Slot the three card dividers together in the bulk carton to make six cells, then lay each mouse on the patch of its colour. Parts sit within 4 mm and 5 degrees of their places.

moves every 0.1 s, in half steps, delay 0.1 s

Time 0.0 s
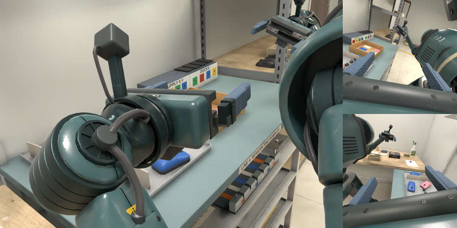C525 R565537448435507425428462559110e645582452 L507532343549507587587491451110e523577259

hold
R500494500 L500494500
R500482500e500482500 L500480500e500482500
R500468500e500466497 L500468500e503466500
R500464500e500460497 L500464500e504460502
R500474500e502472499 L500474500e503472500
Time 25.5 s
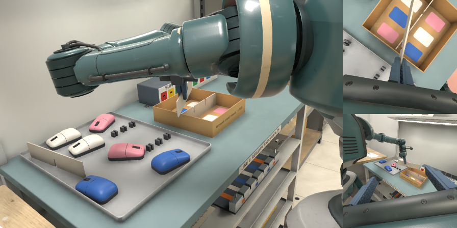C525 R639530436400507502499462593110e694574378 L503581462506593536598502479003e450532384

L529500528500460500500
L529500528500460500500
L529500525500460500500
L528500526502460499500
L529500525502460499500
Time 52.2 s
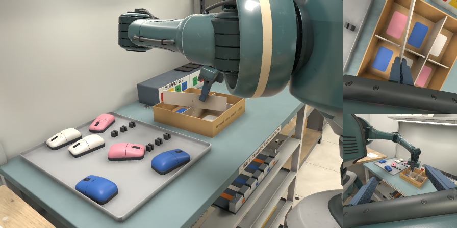C525 R639530436400507502499462593110e694574378 L519592478470594514548502588002e477522426

L496514493500526500500
L498516494500522500500
L499522496500516500500
L499530498500510500500
L499536498499504498500
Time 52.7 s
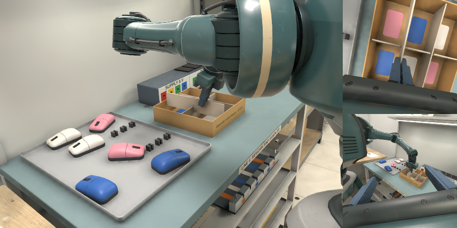C525 R639530436400507502499462593110e694574378 L519596477473594520563502577002e474524424

L498534501e507510505
L500530500
L500522500
L500516500
L500510500
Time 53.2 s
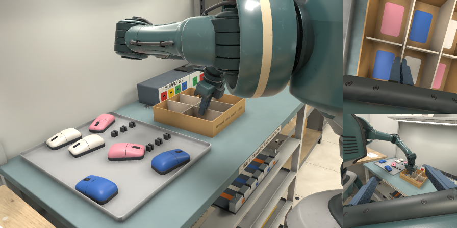C525 R639530436400507502499462593110e694574378 L519603477474595520564501577002e475526424

hold
hold
L500510500500500500518
hold
hold
L498502501
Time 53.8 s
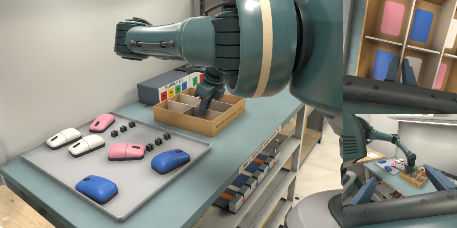C525 R639530436400507502499462593110e694574378 L519604477474595519564502577016e475527424

hold
hold
L498492501
L500478500
L500458500
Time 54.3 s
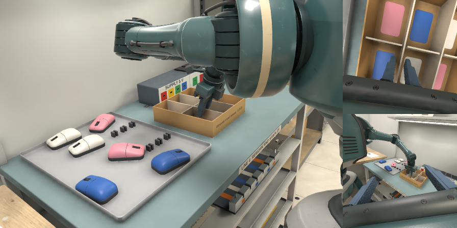C525 R639530436400507502499462593110e694574378 L518603477474595520564501577020e474527424

L502442499
L502442499
L500452500
L500468500
hold
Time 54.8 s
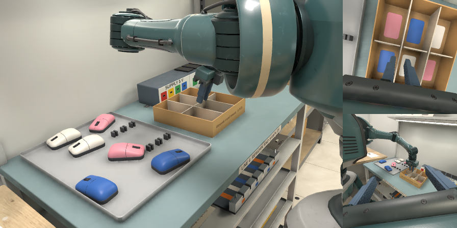C525 R639530436400507502499462593110e694574378 L519590477474594520564501577020e473522423

hold
hold
L490492482500504500540
L480482462498512501540
L469482442498530501540e450484445
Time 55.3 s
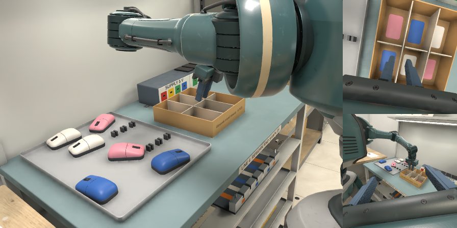C525 R639530436400507502499462593110e694574378 L517587473475594521567502574034e469520420

L463492432500546503538e442488429
L462500428498554504500
L466500429497558503500
L467502431497558503500
L467502431498558501500
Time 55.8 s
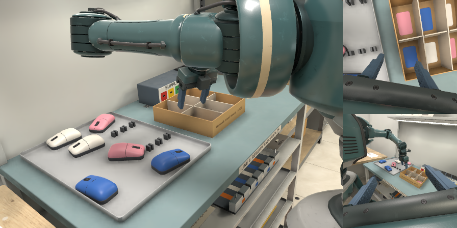C525 R639530436400507502499462593110e694574378 L507586455484594529593504535072e454519397

L467502431498560501500
L467500431498560501500
L467500431500558500500
L467502431502558499500
L468502432503560497500e508514359
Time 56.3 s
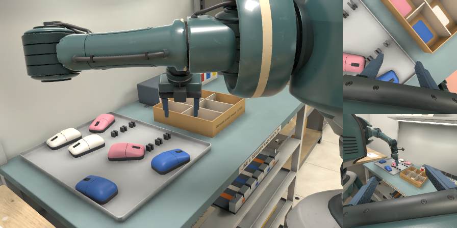C525 R639530436400507502499462593110e694574378 L499586439500594533599504489072e448521371

L468500432505560496500
L470498431505560493500
L469500429505558493500
L466502429506558492500e545504396
L466506429509554492500e548504409
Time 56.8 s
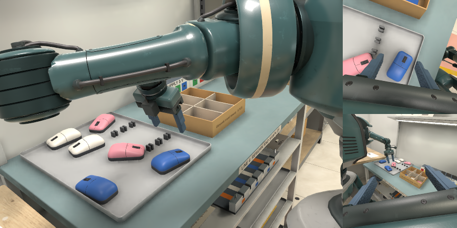C525 R639530436400507502499462593110e694574378 L490586418525592530577500436072e456523330

L471516438508538493500e542506430
L478522453505522496500e530502456
L488518476502510499500
hold
L499502498
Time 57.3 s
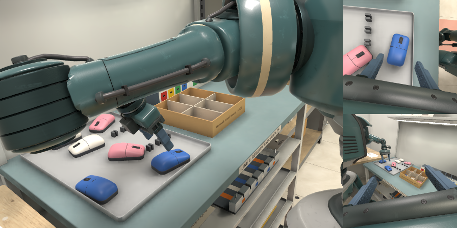C525 R639530436400507502499462593110e694574377 L485589408534590528563500422072e463524319

hold
L500502500
L501516507500502500500
L502534511500504500500
L502552511500504500500
L501560507500504500496
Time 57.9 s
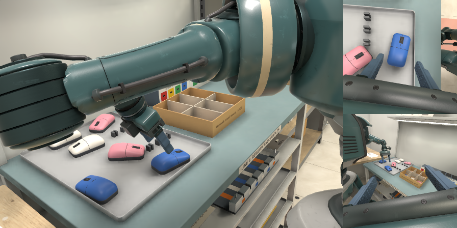C525 R639530436400507502499462593110e694574377 L485593409534590527562500422072e461524322

L500554503
L500544503500502500496e488508520
L500530500
L500518500
hold
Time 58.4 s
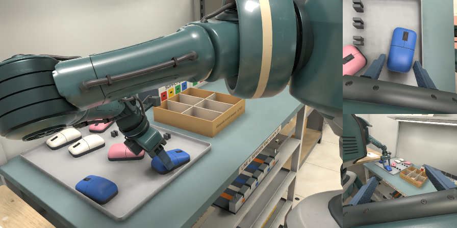C525 R639530436400507502499462593110e694575378 L485606410535590526560500420064e457525328

L500502500
hold
L500500500500500500496
hold
L500500500500500500496
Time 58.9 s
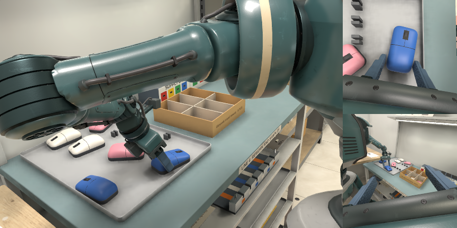C525 R639530436400507502499462593110e694575378 L485606410535590526560500420060e457525328

L500500500500500500496
L500500500500500500496
hold
L500500500500500500496
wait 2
L500490500
L500478500
L500450500
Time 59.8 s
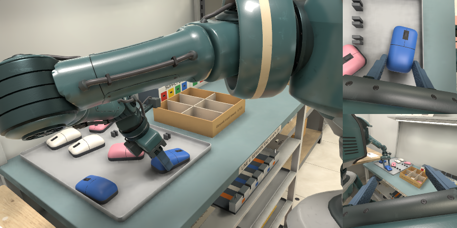C525 R639530436400507502499462593110e694575378 L485605410535590526560500420058e457525328

L503426503500496500500e516498476
L507412520500486500500e510502484
L510412539500472500500e498502504
L513426558497460500500e482504534
L516444571496450501500
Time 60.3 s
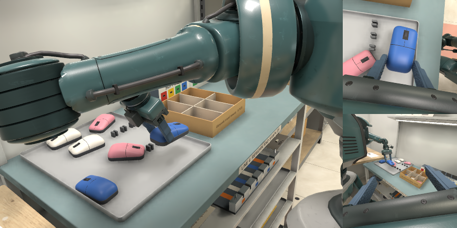C525 R639530436400507502499462593110e694575378 L486586416530590531571500430058e459524325

L518462579494446502500
L519472584493446504500
L518480585493446504500
L519486584490446503500
L519492581487446503500
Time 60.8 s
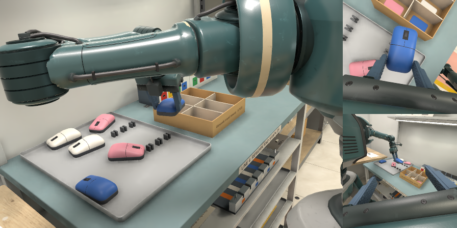C525 R639530436400507502499462593110e694574377 L491577437511593535595500470058e449522349

L518496582486446502500
L519498581484446500500
L521498580483448499500
L522500578482448497500
L523500575479448494500e542482611
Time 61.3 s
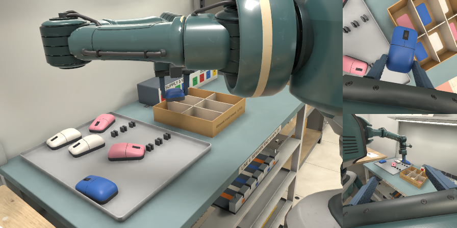C525 R639530436400507502499462593110e694574377 L497576459496597522599501517058e450519385

L523500575478450493500
L524496577479450491500
L527498574478452487500
L527498574480452486500
L528500579481454484500
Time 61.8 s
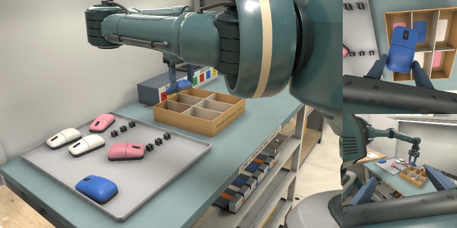C525 R639530436400507502499462593110e694575378 L504577478499600500581501559058e463516412

L529500583484460485500
L523506573490474488500
L516512555496486493500
L506510529
hold
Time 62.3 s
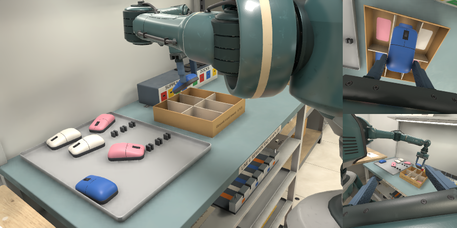C525 R639530436400507502499462593110e694575378 L510579495511599490563501577058e480519429

L498498501
hold
L498500501
L496510501
L494522502499502498500
L494538502
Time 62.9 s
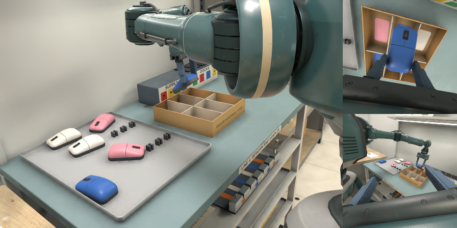C525 R639530436400507502499462593110e694575378 L510579496510599490563501577058e481519429

L497550503499500498500
L496554501
L497552503
L498540501
L498528501
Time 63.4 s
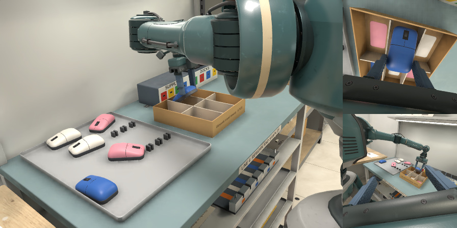C525 R639530436400507502499462593110e694575378 L509593496512599489564501577058e483526430

L498518501
L498514501
L498508501
L500502500
hold
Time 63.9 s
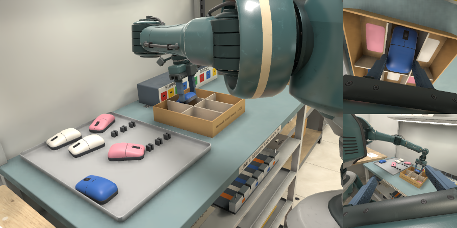C525 R639530436400507502499462593110e694575378 L508597497511599489564501577058e484528431

hold
L500500500500500500510
L500500500500500500509
hold
hold
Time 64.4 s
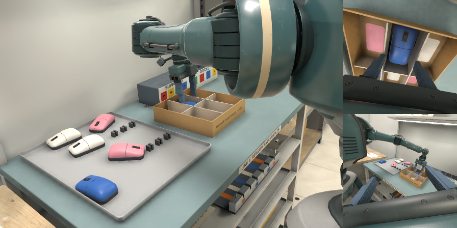C525 R639530436400507502499462593110e694575378 L509597497511599489564501577067e484528431

L500498500
L500484500
L500468500
L500450500
L500442497
L499444498
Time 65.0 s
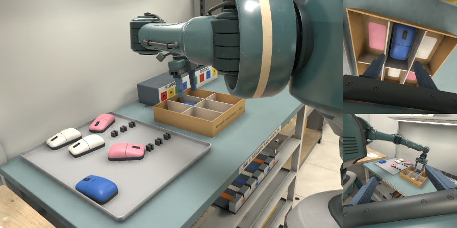C525 R639530436400507502499462593110e694575378 L509591497511599489564501577067e483525430

L500458500
L500478500
hold
L500500500
hold
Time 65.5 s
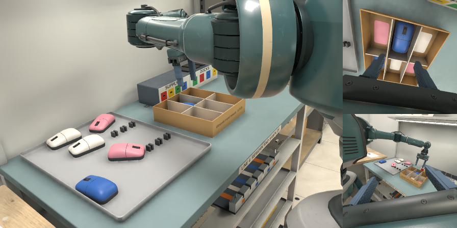C525 R639530436400507502499462593110e694575378 L508582496511599489564501577067e482521430

L498502501500500500460
L492514507503500503460
L485528513507500508460
L480540517509500511460
L477544520511500509464
L476546521511500509500
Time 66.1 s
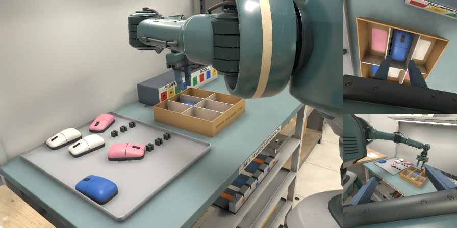C525 R639530436400507502499462593110e694575378 L505588499506600494564501577035e482523430

L476544521510500512500
L485544513
L492544507503500503500
L497540503
L498534501
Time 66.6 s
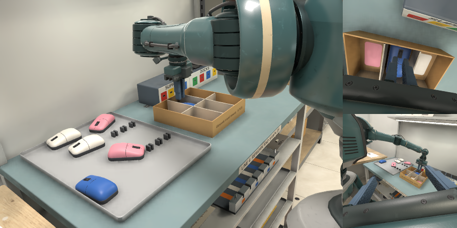C525 R639530436400507502499462593110e694575378 L501601503500600500564500577012e484528431

L500524500
L500514500
L501506502
hold
L500502500
hold
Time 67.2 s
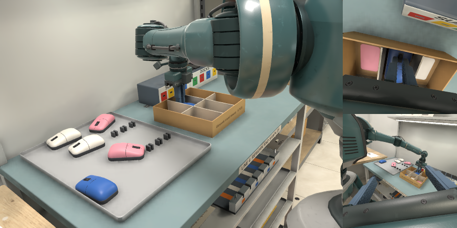C525 R639530436400507502499462593110e694575378 L501604503500600500564500577012e485530431

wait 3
L502502499
L503502497
L505502496
L505502496
hold
hold
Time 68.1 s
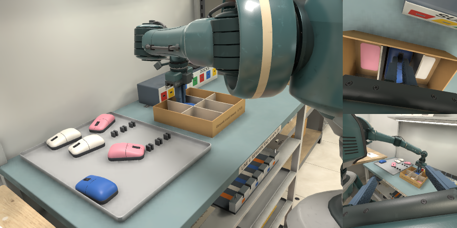C525 R639530436400507502499462593110e694575378 L502604502500600500564500577012e485530431

L502496499
L502486499
L500468500
L500450500e490468495
L502436499
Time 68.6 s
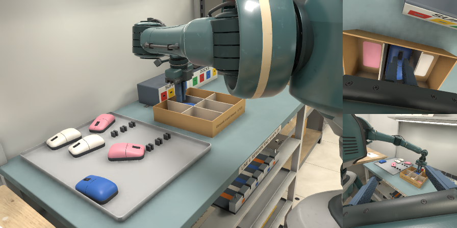C525 R639530436400507502499462593110e694575378 L502600502500600500564500577012e484529431

L502428499
L502430499
L500438500
L500464500
hold
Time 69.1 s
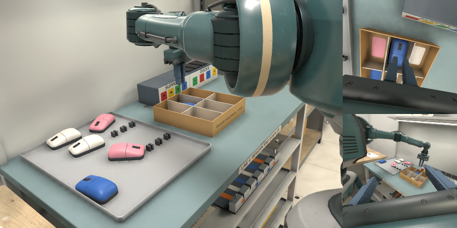C525 R639530436400507502499462593110e694574377 L502582502500600500564500577012e481519430

hold
hold
hold
L485500479501504502540
L468502456505512503540
L453500442510530505540
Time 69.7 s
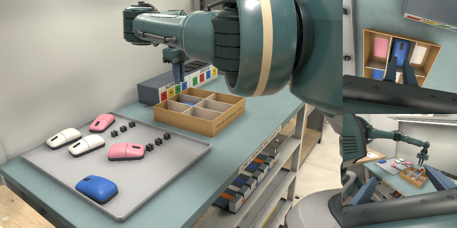C525 R639530436400507502499462593110e694574377 L500582499499600500565500576019e480519428

L451500439511548507540
L453500442511556509540
L456502446511558509500
L459502449509560511500
L459502446508560509500
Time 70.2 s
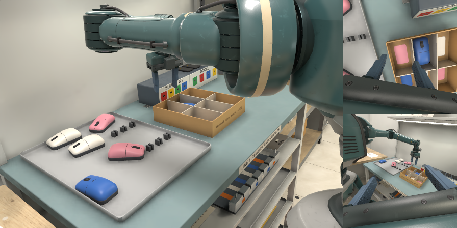C525 R639530436400507502499462593110e694574377 L488582485495599512592499540064e462518411

L459500446505562509500
L459500446504562507500
L459502446502562506500
L460502444501560504500
L460502444500560503500
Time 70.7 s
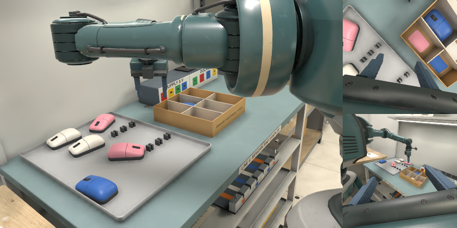C525 R639530436400507502499462593110e694574377 L477582470498598519599505485072e452519392

L460500444501562502500
L462500443502562499500
L462500443500562497500
L463502445499562496500
L463502445499562493500
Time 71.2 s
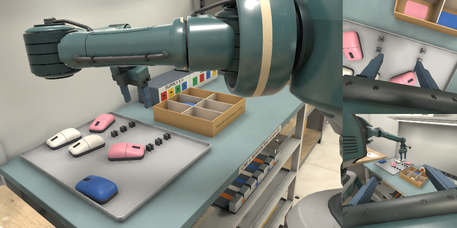C525 R639530436400507502499462593110e694574377 L466582456509598518576504435072e448520373

L463502445501562492500
L465500443502562487500e500506460
L465502443503560485500e501508467
L465504443503560482500e502506477
L463512442504558480500e503502485
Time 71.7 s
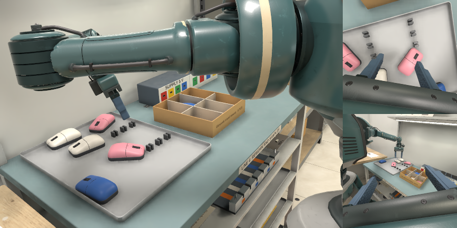C525 R639530436400507502499462593110e694575378 L457582441528596509531499405072e447521362

L462522440506554479500e502502490
L468534451504538483500e502502496
L480542467502522490500e501502504
L490530485500510497500e501502504
L496512495
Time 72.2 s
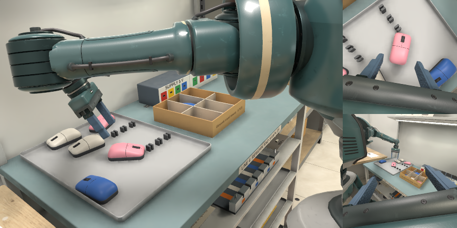C525 R639530436400507502499462593110e694575378 L449590428544590499496501400072e448522359

hold
hold
L510514502
L518532503
L517548501499500498500
L511556501499500498496
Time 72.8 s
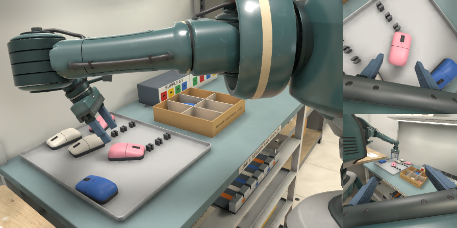C525 R639530436400507502499462593110e694575378 L451593429543590499496500400072e448522360

L506552500
L501542502500500500496
L499528498500500500496
L500518500500500500496
hold
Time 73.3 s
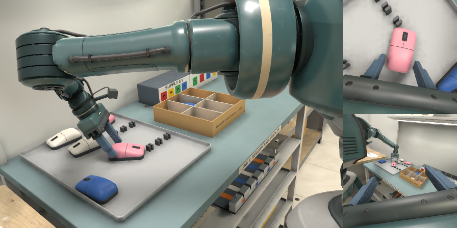C525 R639530436400507502499462593110e694575378 L452605429544590498496500400064e447522365

hold
hold
L498500501501500502496
hold
L500500500500500500496
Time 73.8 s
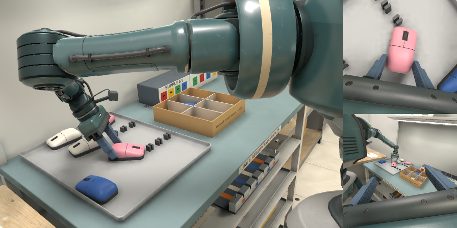C525 R639530436400507502499462593110e694575378 L452606429543590498496500400058e447522365

hold
L500500500500500500496
hold
L500500500500500500505
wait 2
L500488500
L500474500
